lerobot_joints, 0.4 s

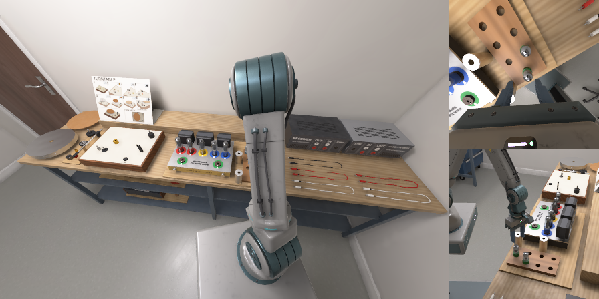R joints -17 23 -36 130 24 33 9, 424 -93 140, 0 -1 -100, -72 -70 1, 46. Torso joints 550. Base. Head -10 48. Camera 1 136 759, 66 -11 -74, -17 -99 0
{"j1.pos": -17.1, "j2.pos": 23.5, "j3.pos": -35.6, "j4.pos": 129.6, "j5.pos": 23.9, "j6.pos": 33.0, "j7.pos": 9.3, "grip.pos": 42, "t1.pos": 549.5, "forward.pos": 0.0, "left.pos": 0.0, "turn_left.pos": 0.0, "pan.pos": -9.9, "tilt.pos": 48.0}

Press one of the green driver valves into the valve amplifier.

{"j1.pos": -13.8, "j2.pos": 25.2, "j3.pos": -33.6, "j4.pos": 131.3, "j5.pos": 27.1, "j6.pos": 29.6, "j7.pos": 6.6, "grip.pos": 42, "t1.pos": 549.5, "forward.pos": 0.0, "left.pos": 0.0, "turn_left.pos": 0.0, "pan.pos": -9.8, "tilt.pos": 48.0}
